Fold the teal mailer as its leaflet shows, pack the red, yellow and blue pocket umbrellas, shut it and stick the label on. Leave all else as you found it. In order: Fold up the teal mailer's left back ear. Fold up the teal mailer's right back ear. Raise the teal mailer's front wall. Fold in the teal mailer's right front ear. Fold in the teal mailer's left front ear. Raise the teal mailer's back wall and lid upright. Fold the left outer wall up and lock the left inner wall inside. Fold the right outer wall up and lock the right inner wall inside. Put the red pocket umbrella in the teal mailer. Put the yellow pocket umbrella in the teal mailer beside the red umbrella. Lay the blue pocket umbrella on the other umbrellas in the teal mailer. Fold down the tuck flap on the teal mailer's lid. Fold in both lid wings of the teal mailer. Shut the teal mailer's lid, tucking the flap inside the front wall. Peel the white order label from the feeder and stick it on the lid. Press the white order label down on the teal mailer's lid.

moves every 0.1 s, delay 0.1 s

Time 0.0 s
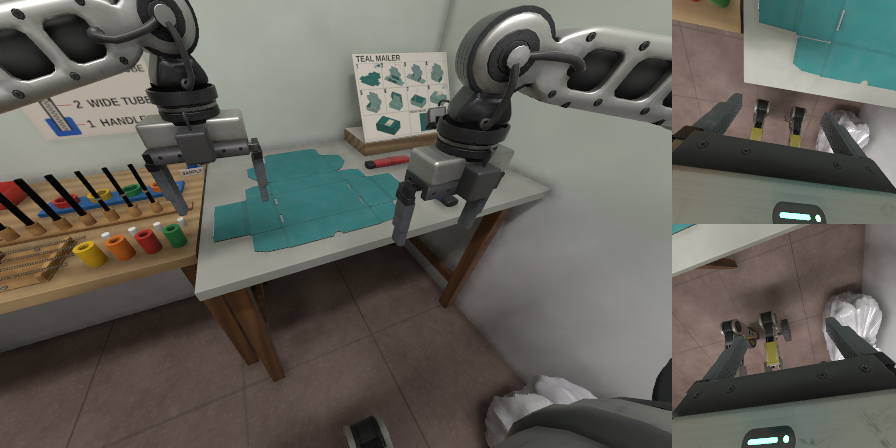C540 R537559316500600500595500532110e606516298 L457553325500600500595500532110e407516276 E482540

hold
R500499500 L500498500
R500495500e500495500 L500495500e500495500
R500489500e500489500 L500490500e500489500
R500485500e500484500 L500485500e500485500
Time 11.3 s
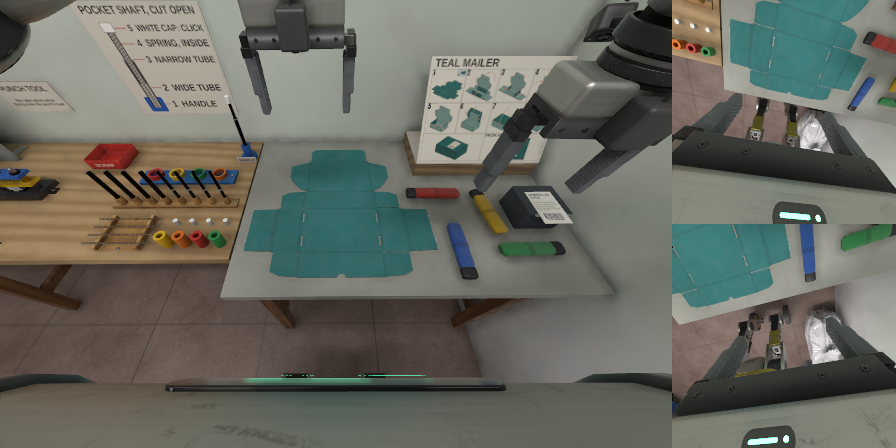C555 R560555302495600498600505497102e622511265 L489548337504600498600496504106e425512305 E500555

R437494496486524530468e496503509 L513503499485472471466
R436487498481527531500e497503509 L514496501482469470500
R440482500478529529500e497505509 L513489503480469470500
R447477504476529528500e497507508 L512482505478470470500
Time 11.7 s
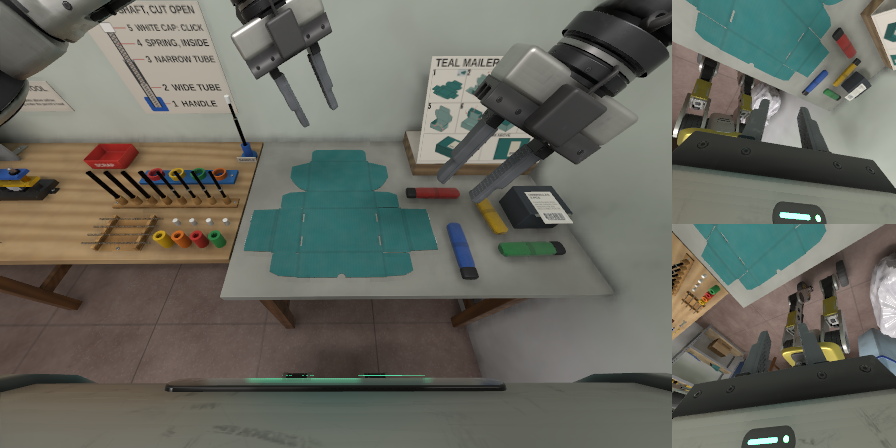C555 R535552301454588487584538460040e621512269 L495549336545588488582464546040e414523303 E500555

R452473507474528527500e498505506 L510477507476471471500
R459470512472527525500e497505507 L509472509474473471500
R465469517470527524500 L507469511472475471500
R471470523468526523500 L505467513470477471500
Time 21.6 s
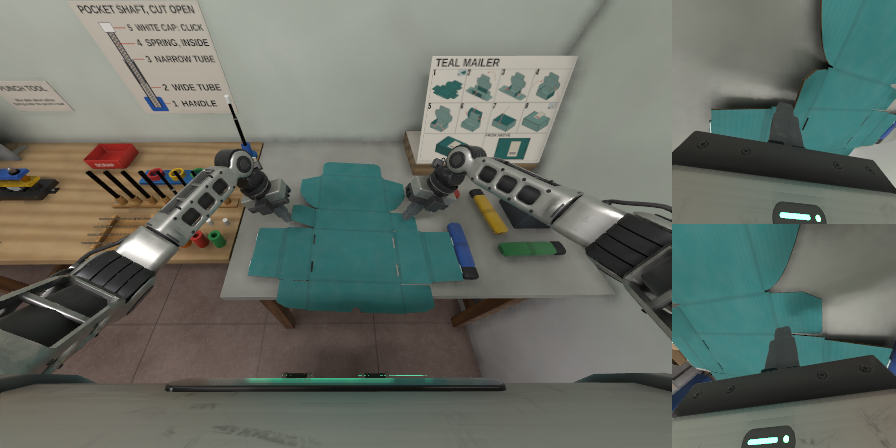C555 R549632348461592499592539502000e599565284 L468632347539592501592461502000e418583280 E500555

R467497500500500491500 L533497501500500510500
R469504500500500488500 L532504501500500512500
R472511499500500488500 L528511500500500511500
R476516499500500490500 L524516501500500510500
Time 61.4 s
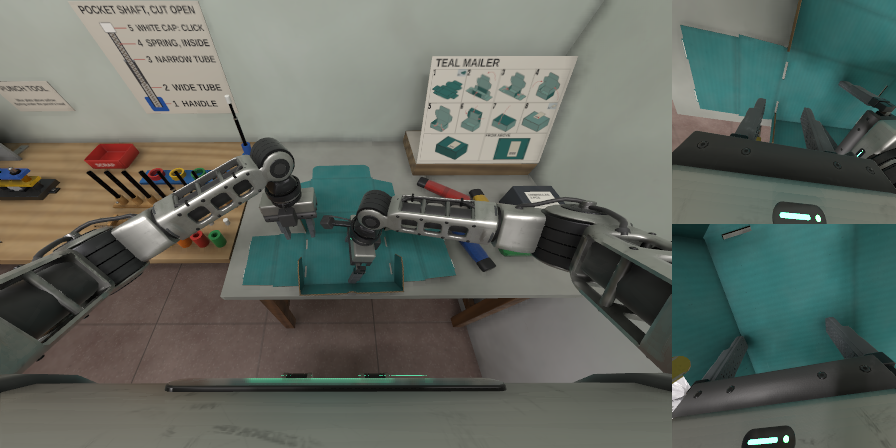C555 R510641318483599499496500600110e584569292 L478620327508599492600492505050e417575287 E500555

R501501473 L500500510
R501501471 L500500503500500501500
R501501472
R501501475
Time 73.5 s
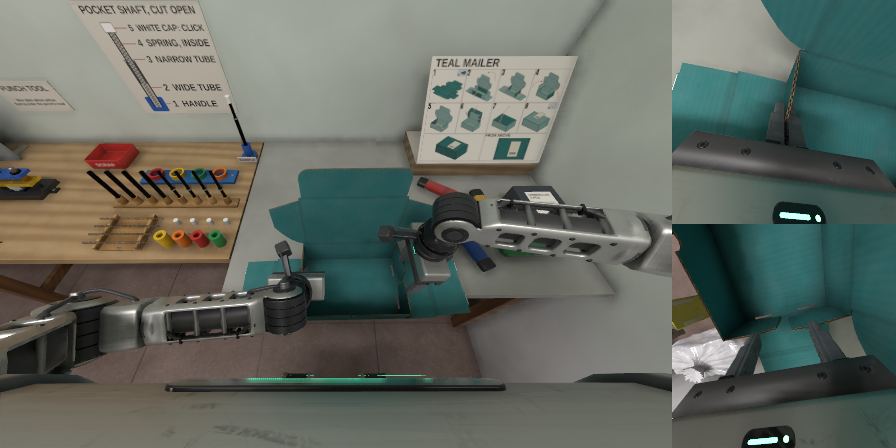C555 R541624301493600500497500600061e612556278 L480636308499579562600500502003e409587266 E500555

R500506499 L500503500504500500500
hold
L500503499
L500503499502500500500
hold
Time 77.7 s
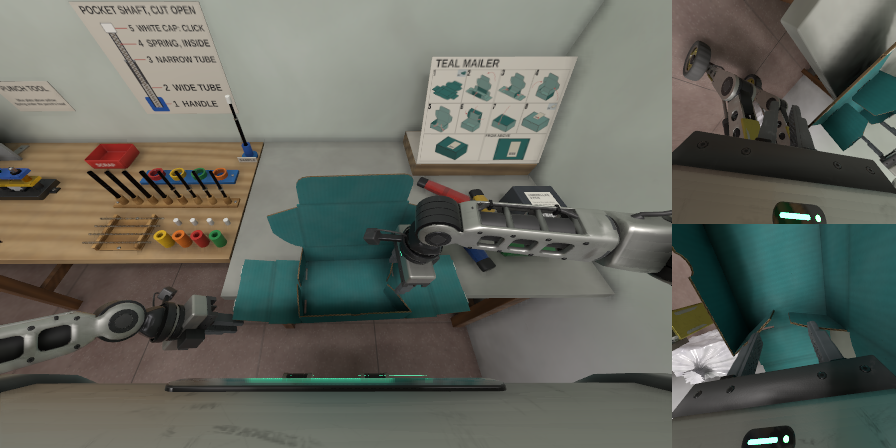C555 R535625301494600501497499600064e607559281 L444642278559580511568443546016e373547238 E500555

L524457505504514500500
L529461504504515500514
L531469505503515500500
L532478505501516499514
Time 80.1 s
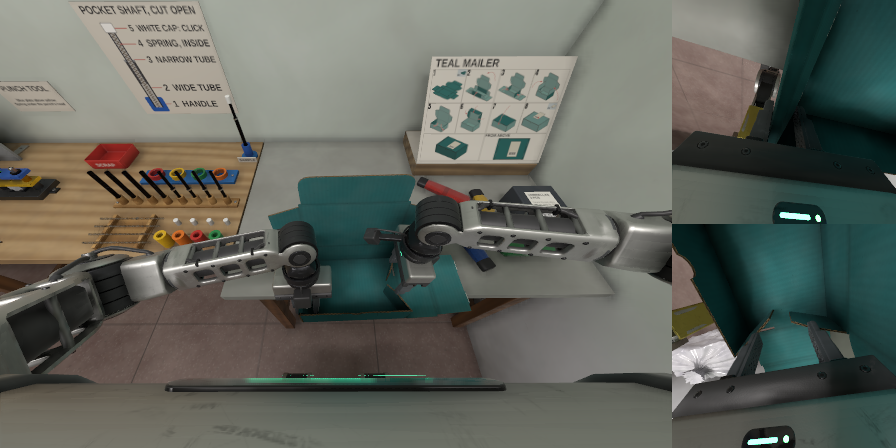C555 R535625301494600501497499600064e607559281 L484637285498597477600503505029e415582279 E500555

L492503500502499503490
L493503500501499504490
L494503500500499504490
L495503501500499504491
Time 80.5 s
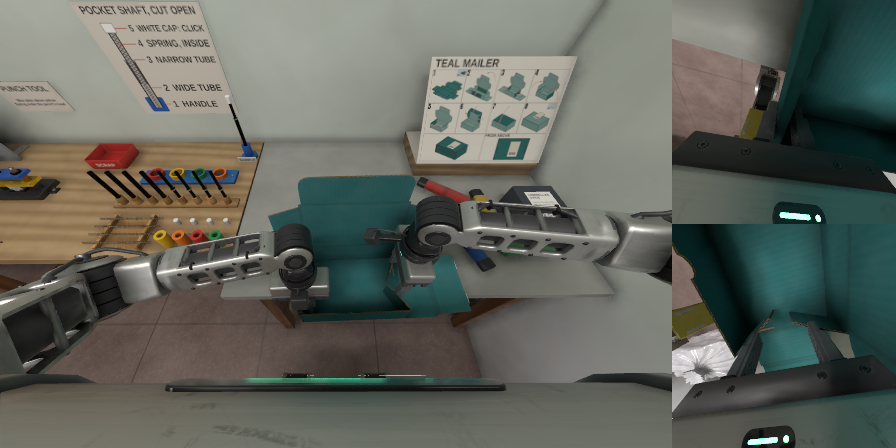C555 R535625301494600501497499600064e607559281 L483636285499598480600502505019e413581279 E500555

L496503500500500504492
hold
L499503500499500503496
hold
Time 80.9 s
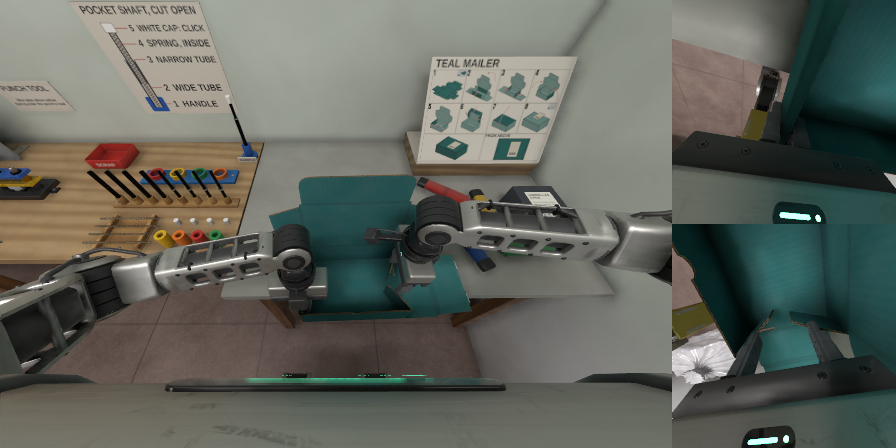C555 R535625301494600501498499600064e607559281 L482637285498598480600503505010e413581278 E500555

L499503500498499502500
L499506497492499502506
L499509495484499502500
L499513493481499502506
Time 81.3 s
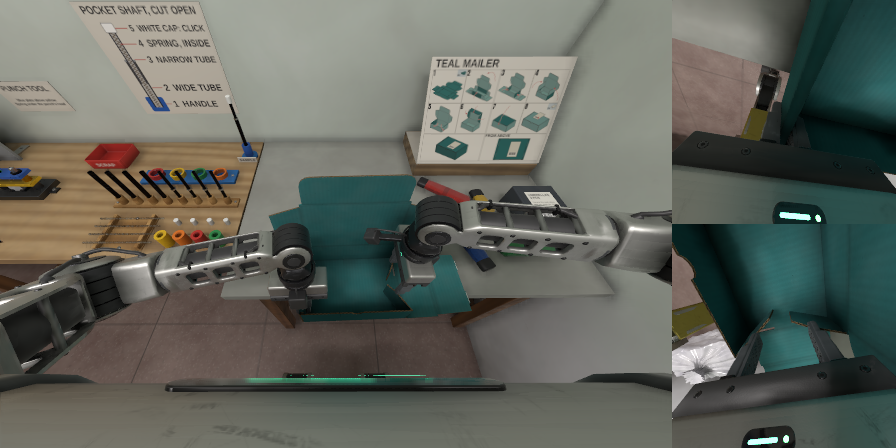C555 R535625301494600501497499600064e607559282 L482637285499597477600502505010e413581279 E500555

L499516493483499502500
L499517494489500502500
L499516496
L499516496
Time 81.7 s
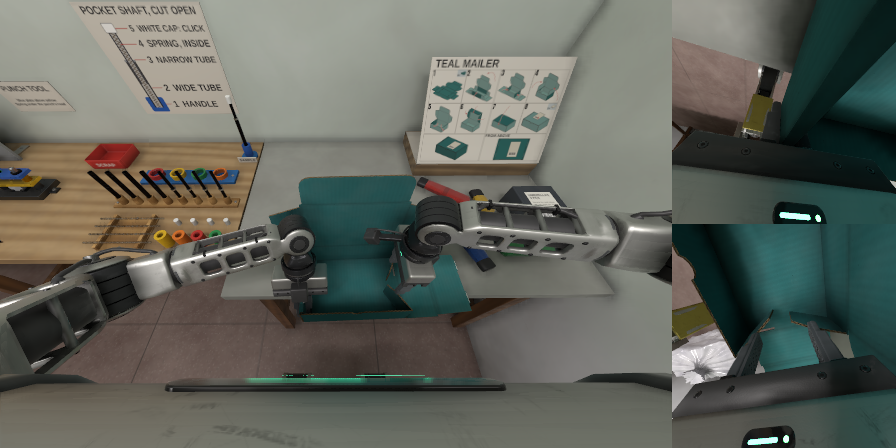C555 R535625301494600501498499600064e607559282 L482640284500591458600502505010e416582279 E500555

L499514495
L499507495495500502500
L499500496497500501516
L500494498502500499500
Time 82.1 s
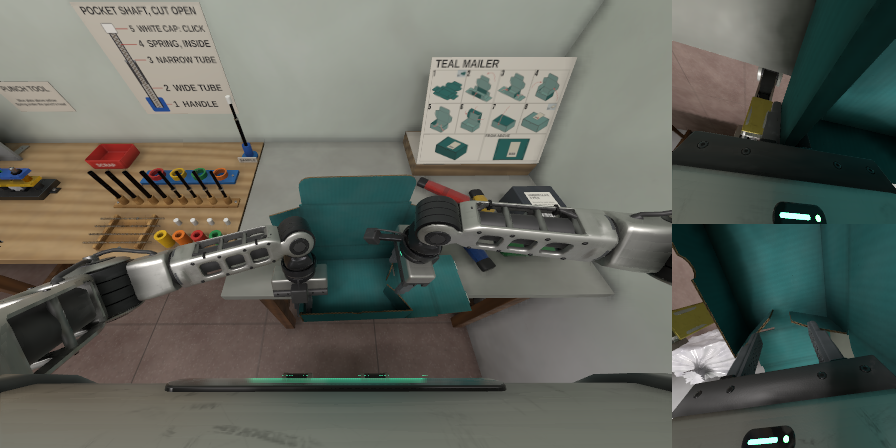C555 R535625301494600501498499600064e607559282 L482640284500592461600502505010e416582279 E500555

L502491500505500498500e493495501
L502493501504500498500
hold
hold
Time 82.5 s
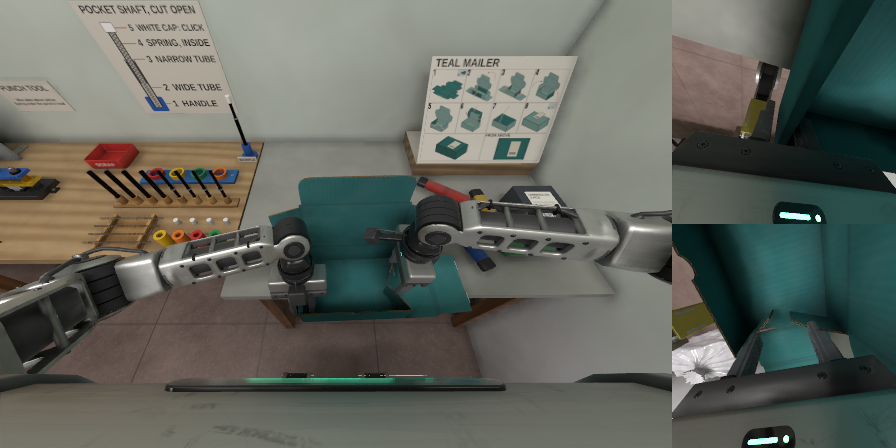C555 R535625301494600501498499600064e607559281 L482637284502594467600500506026e413581278 E500555

hold
R504494498 L500500500499500500482
R507483497499500499460 L499501500
R516483495499502500460
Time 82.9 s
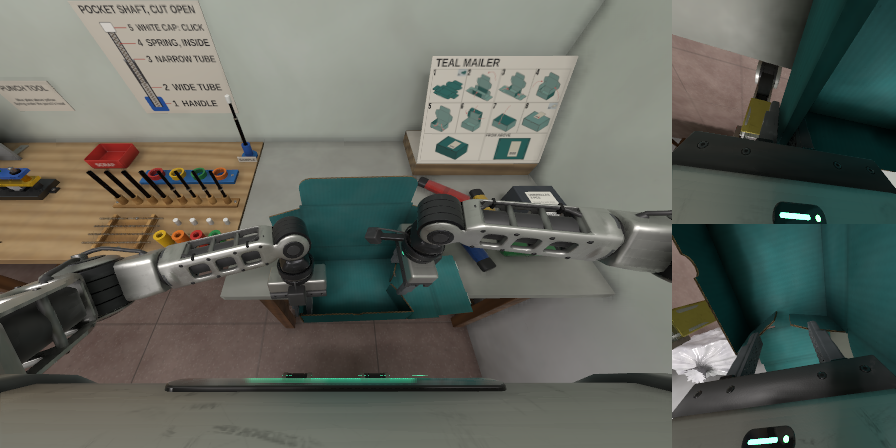C555 R536623300495600500497500600065e607558281 L482637283502594466600500505010e413581278 E500555

R527491491498507502463e524483478
R535497488494516504500e530480468
R537500487491525506500
R535505488490529506500
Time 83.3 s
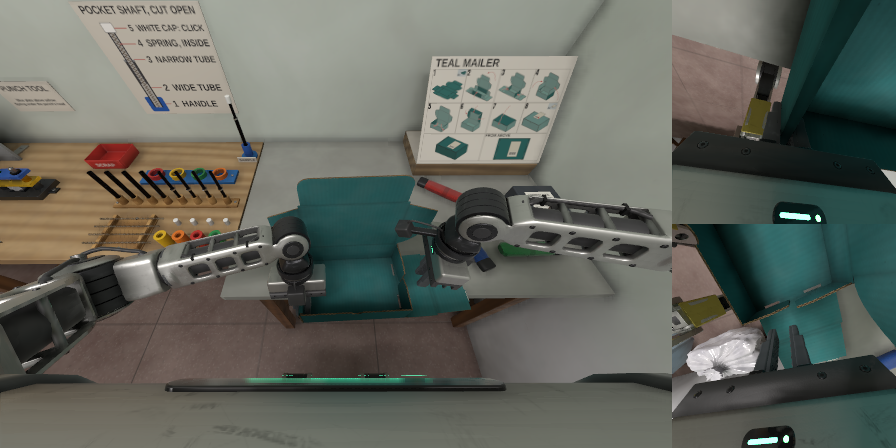C555 R548619296490599495515506599016e617551272 L482637283502594466600500505010e413581278 E500555

R532509489490530506500
R528511490490529507500
R526513492490529507500
R524514493490529506500
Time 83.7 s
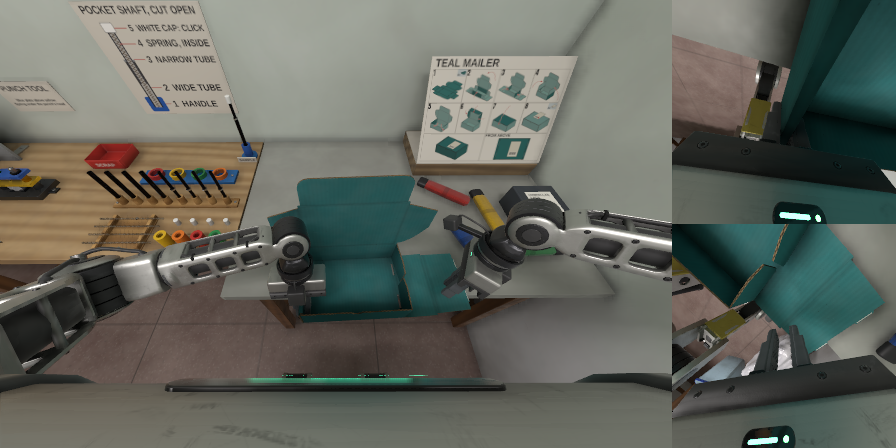C555 R562623291476596488555524580016e626544256 L482637283502594466600500505010e413581278 E500555

R523515493490529506500
R523515493490530507500
R524514494490529507500
R524514494490529506500
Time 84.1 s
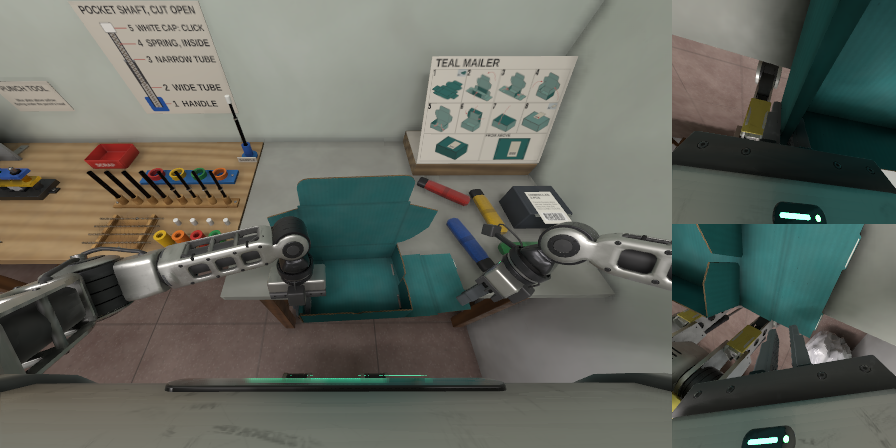C555 R572629288460591487580541543016e629540247 L482637283502594466600500505010e413581278 E500555

R524515494490529506500
R524517494490529507500
R523521495490529507500
R519527497491529506500
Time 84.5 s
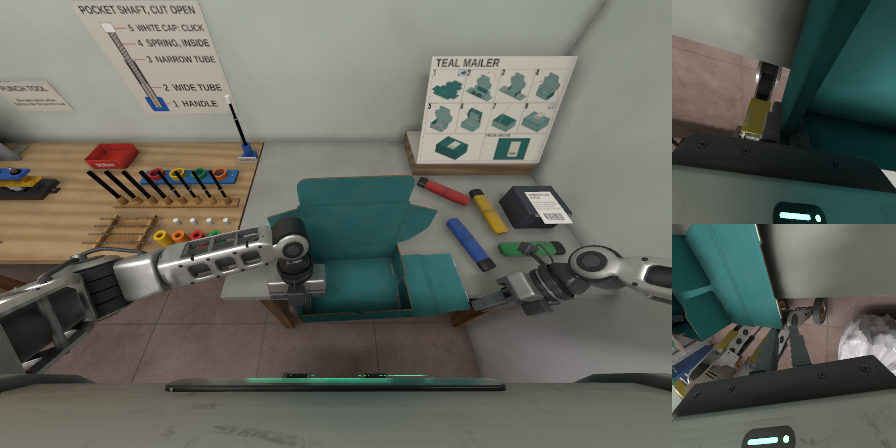C555 R583637286447585495585553498016e630537243 L482637283502594466600500505010e413581278 E500555

R513532498491528506500
R506534499492523505500
R499532500495516503500
R489520500497508502500
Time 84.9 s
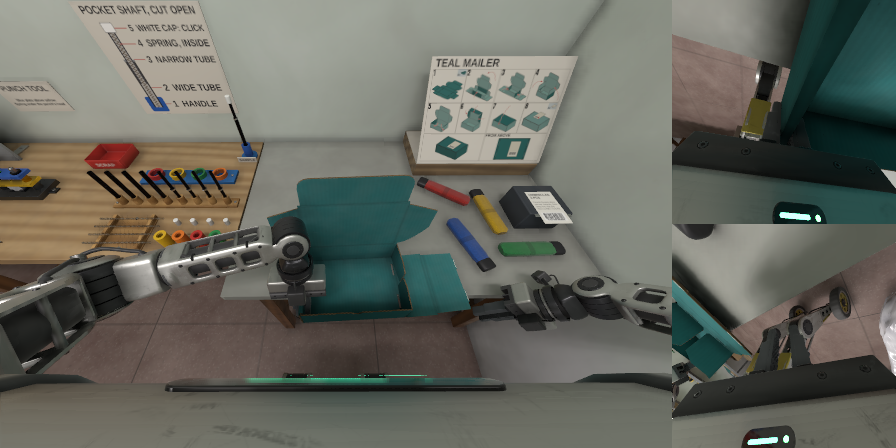C555 R588651285440580506573557461016e628544245 L482637283502594466600500505010e413581278 E500555

R482507500499503501500
R482501499
R485499499e500499504
R492499500
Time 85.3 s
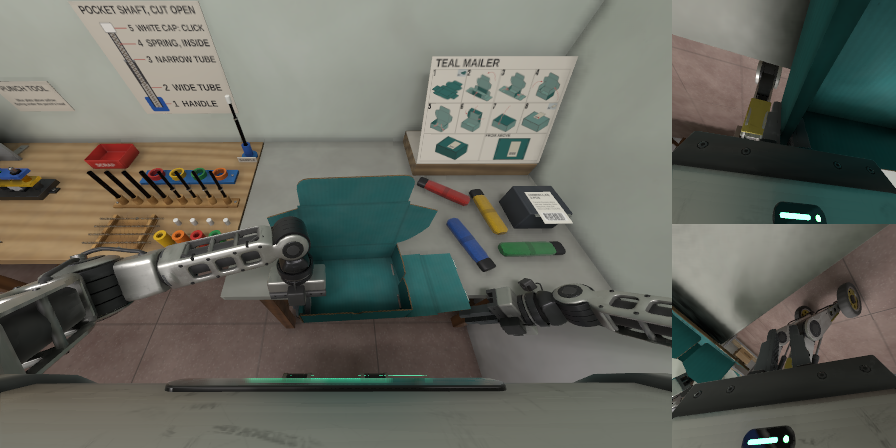C555 R581654285440579507570557456016e627548246 L482637283502594466600500505010e413581278 E500555

hold
hold
R499490500
R498479500499499500500
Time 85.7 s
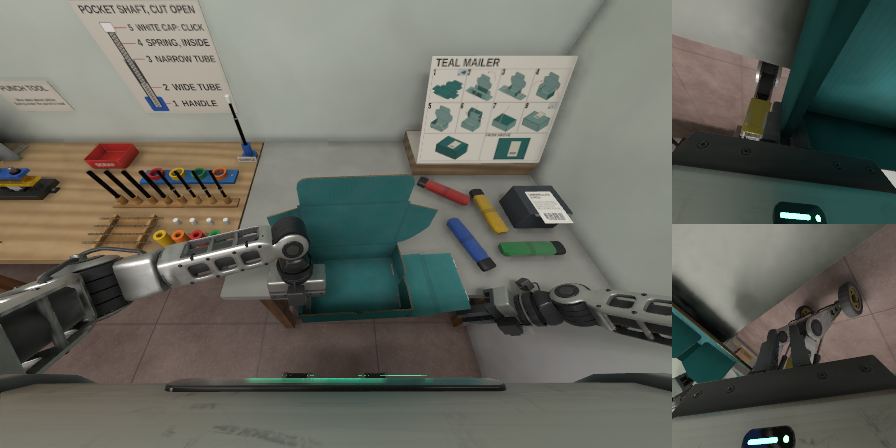C555 R580653285440579507570557456016e627548247 L482637283502594466600500505010e413581278 E500555

R497471501500496499500
R494465502502493499500
R488459503503490500500
R481456503504488500506
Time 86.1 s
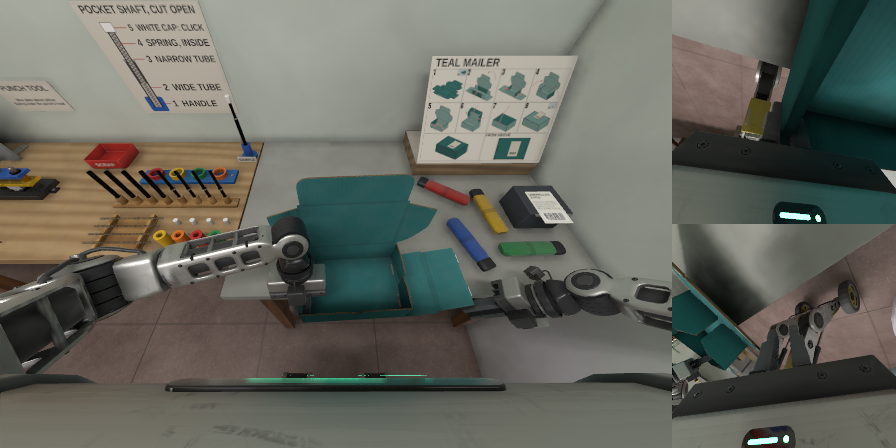C555 R578639285440580504574557463016e629539244 L482637283502594466600500506010e413581278 E500555

R475457502504487500500
R472461501504486500518
R470470502502485501500
R469478502501484501514
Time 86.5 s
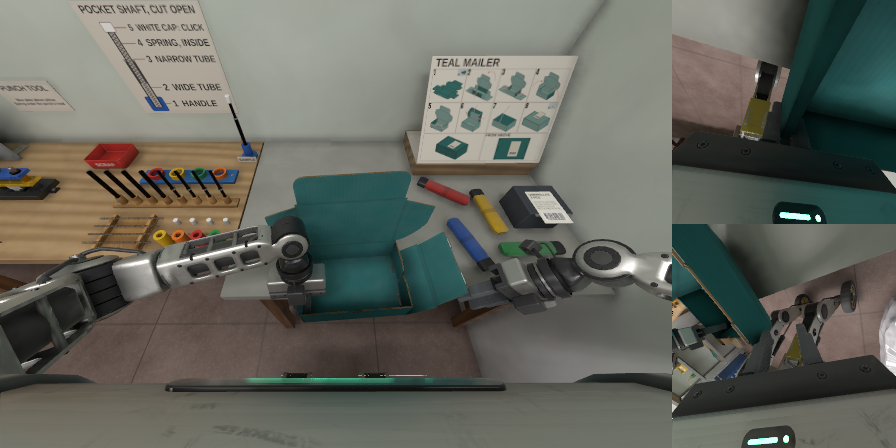C555 R567621286441580497580558482034e630533240 L482637284503594466600499506010e412581278 E500555

R467485502500484502500
R466490502499485502510
R467495501497487501500
R470500499494489500506e491519530
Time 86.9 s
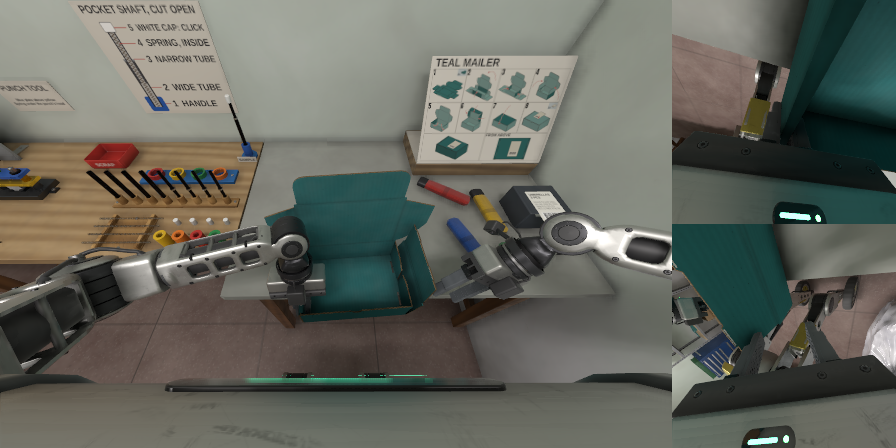C555 R553615287442579482580559501058e629539247 L482637284503594466600499506010e412581278 E500555

R477504499492491499500e488517531
R483507498490492496500 L500500500
R483510497490494493500
R481514496491495492500
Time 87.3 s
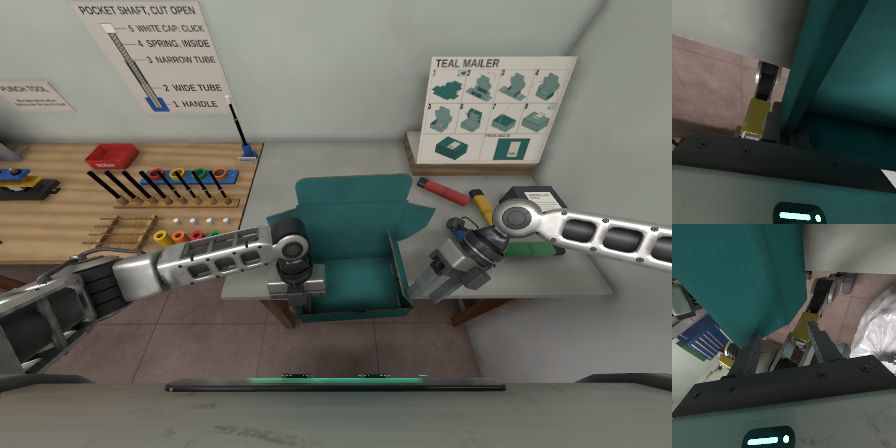C555 R543618286449578464583556504063e624547261 L481637284502594466600500506010e412581278 E500555

R480520497495497492500
R481524499499499491500
R488523500502501484500
R496520501505502477492
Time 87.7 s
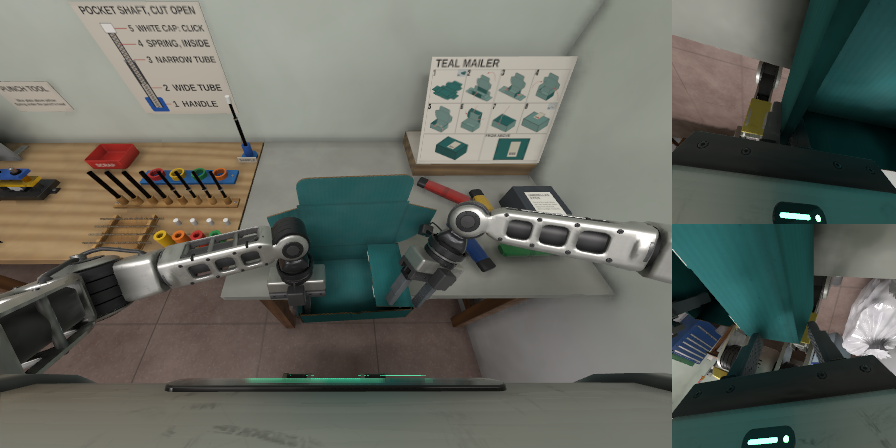C555 R535626285462582457590544505064e615555272 L481637284502594466600500505010e413581278 E500555

R501518503508502475500
R503518504509502478491
R505516504509501482500 L500500500500500500500
R506514504508501486488e486503513
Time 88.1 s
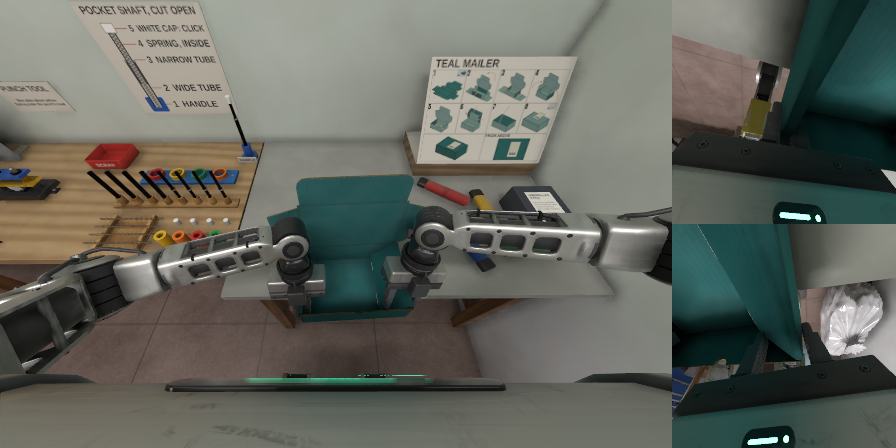C555 R536633287492595468599510505048e606559282 L482638284502594466600500505010e413581278 E500555

R508511503507501489500
R508508502505500492484
R508504502504500496500
R508502501503500498490
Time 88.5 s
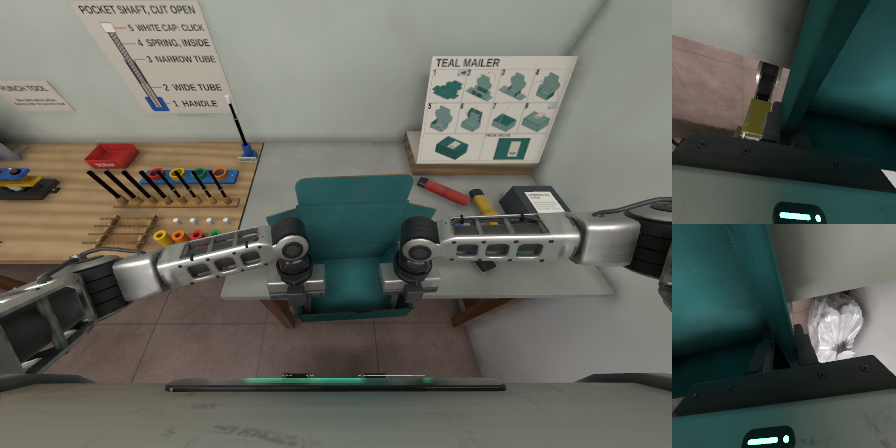C555 R538637288504597477600497505027e602560286 L482637284502594466600500506010e413581278 E500555

R508502500501500497490
R507503500500501496490
R506503500500501495490
R505503500500501495490
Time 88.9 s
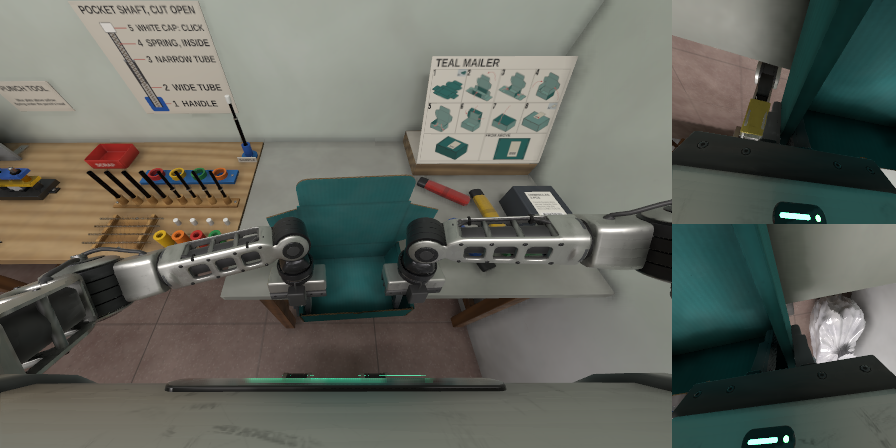C555 R539637288502598479600499505021e604559284 L482637284502594466600500506010e413581278 E500555

R505503500500500495490
R504503500500500495490
R504503500500501495491
R503503500500501495493
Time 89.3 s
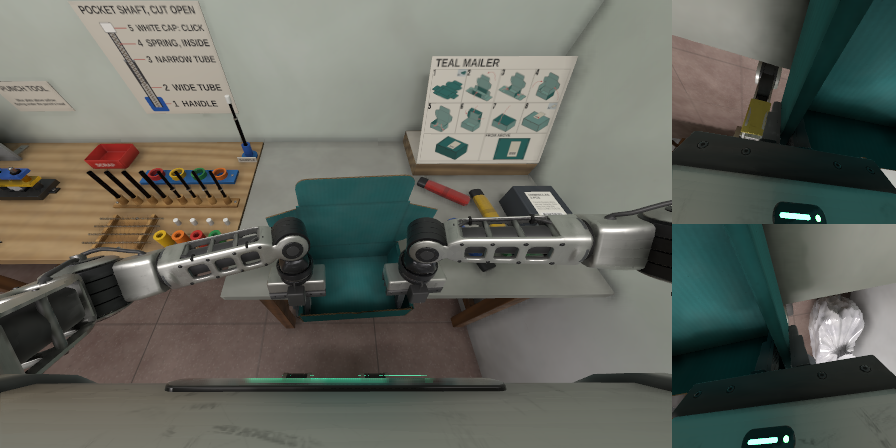C555 R540637288503598479600498505014e604559284 L482637284502594466600500506010e412581278 E500555

R502502500500500496500
R501502500500500497496
R501502500500500497516
R499502503500499497500
R498502506500498497500
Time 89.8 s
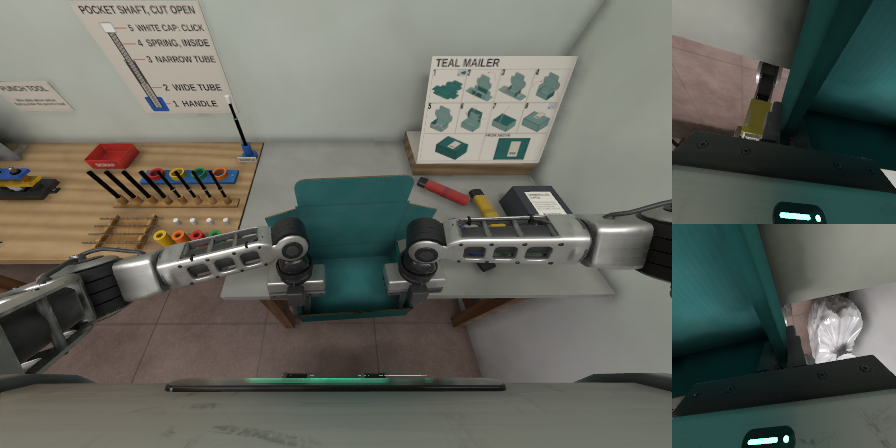C555 R540637288504598479600497505009e604559284 L481637284502594466600500506010e412581278 E500555

R499507506500499496500
R500513503500500494494
R502510500500500495481
hold
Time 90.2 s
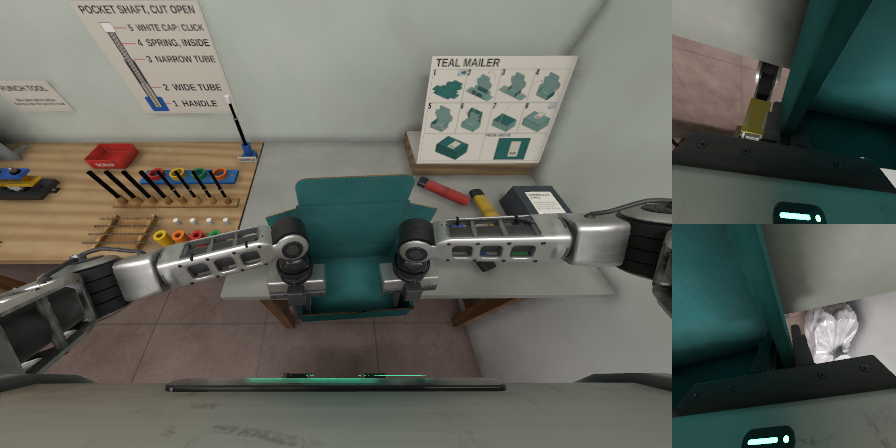C555 R540640290509597479599492506013e601561286 L481637283502594466600500506010e412581278 E500555

R501502499
hold
R502501499500500498500
R503501499500500499500
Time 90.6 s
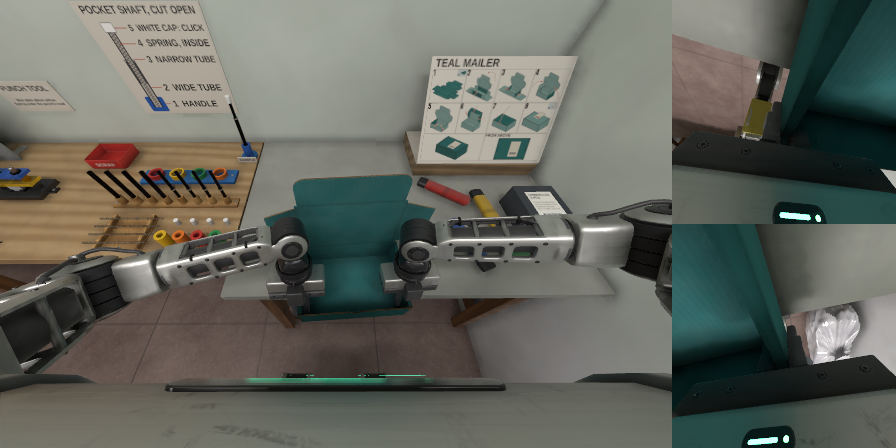C555 R540640290506598480600495506011e602561285 L481637283502594466600500506010e412581278 E500555

R503501499500499500500
R503501499500499500496
R502500499500500499504
hold
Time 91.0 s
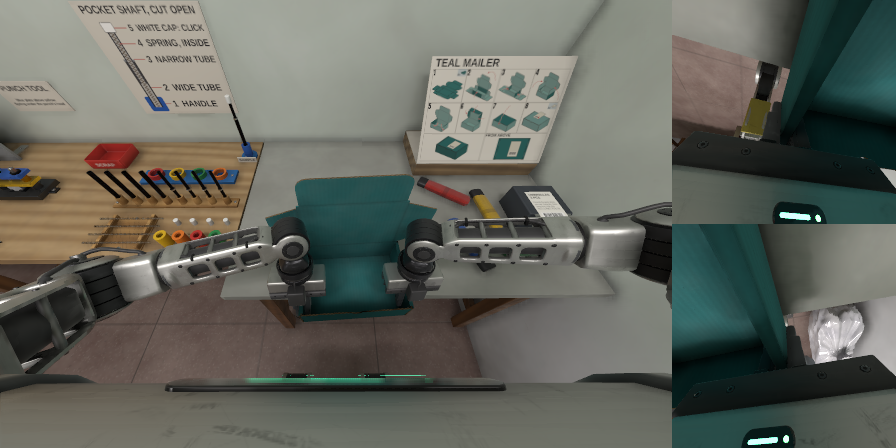C555 R540640290503598479600499507009e604560284 L482637283502594466600500506010e412581278 E500555

hold
hold
R501501500
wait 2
R502500497492500496506
R502500494485500495500
R502503493482500494500
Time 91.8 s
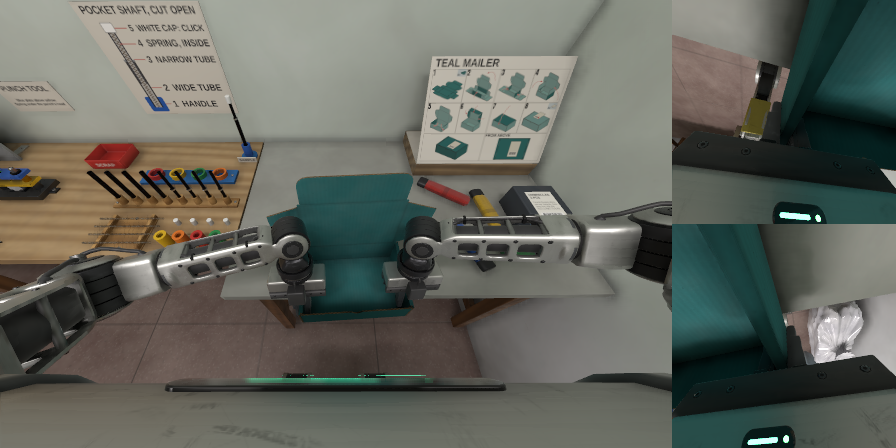C555 R540640290503596473600498506010e603560284 L482637284502594466600500506010e412581278 E500555

R502507493483500495506
R502510495488500496500
R502514496
hold
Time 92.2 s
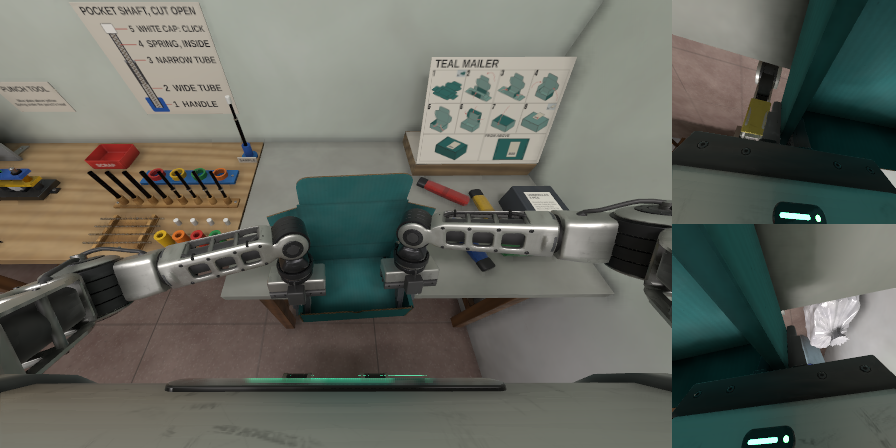C555 R540640289505592460600497506010e600562287 L482637284502594466600500506010e413581279 E500555

hold
R502507497495500497500
R501500498497499499516
R500495499501499501500
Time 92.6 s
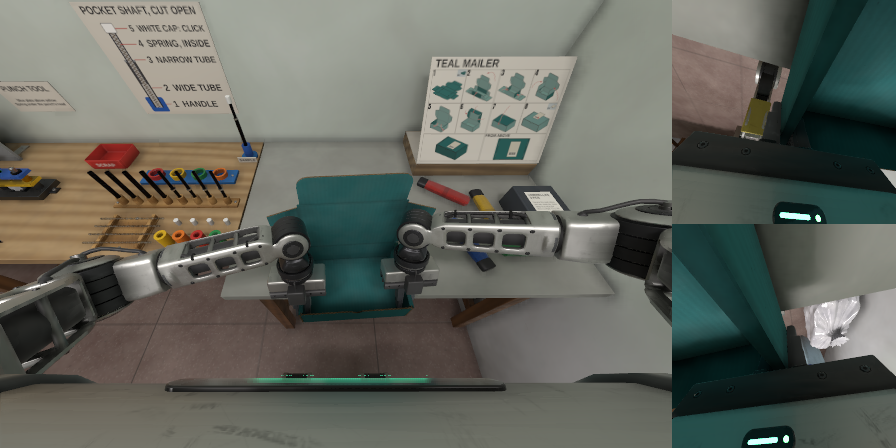C555 R540640288505592461600498506010e600562286 L482637284502594466600500506010e413581278 E500555

R498491501504500502500
R498492502504500502500
hold
hold
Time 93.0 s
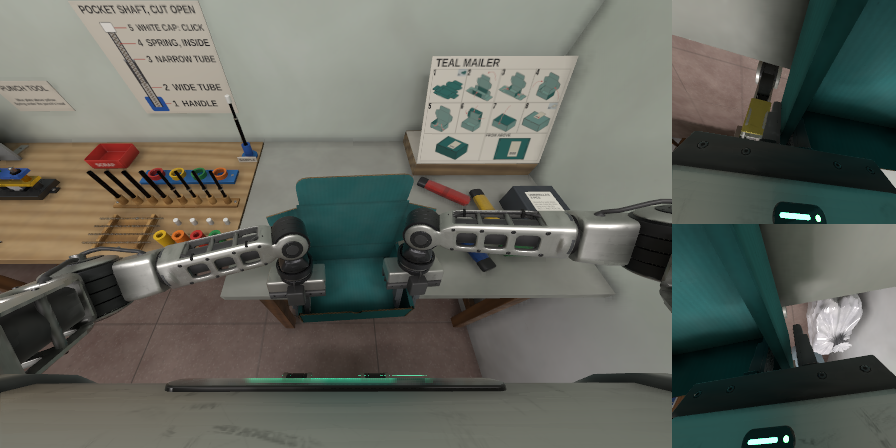C555 R540637289502594467600500507026e603560285 L482637284502594466600500506010e412581278 E500555

hold
hold
hold
B504500500
B516500500
